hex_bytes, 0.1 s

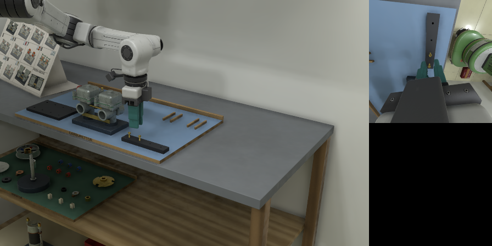R -133 622 1451, 0 100 0, -30 0 -95, 20. Base. Camera 705, 1 39 92, 100 -2 0

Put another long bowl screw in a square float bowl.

8087FF8208027F380EC9C800800800
